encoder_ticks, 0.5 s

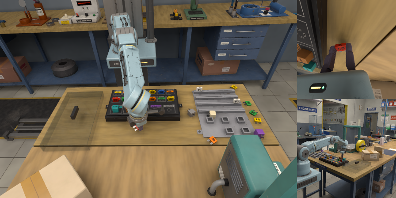R joints -11 76 -2 35 -27 96 43, 732 125 891, -19 -2 -98, 87 46 -18, 26. Torso joints 584. Base. Camera 1229 185 1485, -75 -3 -66, 1 100 -5
1926,2912,2031,2443,1744,3143,2534,26,584,0,0,2048

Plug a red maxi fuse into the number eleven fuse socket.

1949,2916,2123,2436,1649,3152,1888,16,584,0,0,2048
